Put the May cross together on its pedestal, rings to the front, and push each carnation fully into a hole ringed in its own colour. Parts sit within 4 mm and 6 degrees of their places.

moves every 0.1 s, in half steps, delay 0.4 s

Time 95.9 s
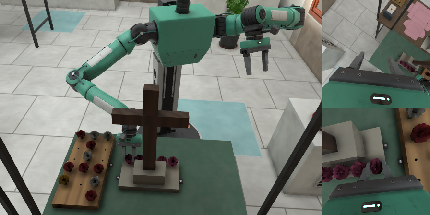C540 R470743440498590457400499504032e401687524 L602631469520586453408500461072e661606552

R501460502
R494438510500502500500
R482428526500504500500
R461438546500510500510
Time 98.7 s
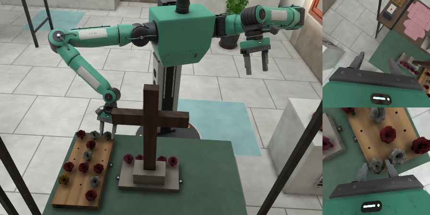C540 R439741475486590459404499529054e381644544 L602631469520586453408500461072e661606552

hold
R501498502
hold
hold
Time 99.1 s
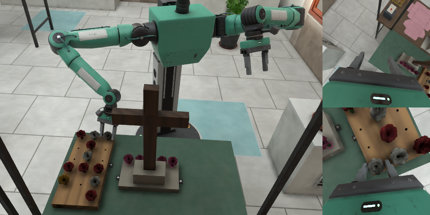C540 R439743475487590459404499529054e381645544 L602631469520586453408500461072e661606552

hold
R501474502
R501448502500500500492
R502430504
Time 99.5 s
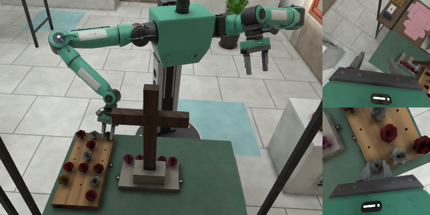C540 R439743475487590459404499529033e381645544 L602631469520586453408500461072e661606552

R505424504498502496500
R509418500496508493500
R515414499495514487500
R520422498494520481500
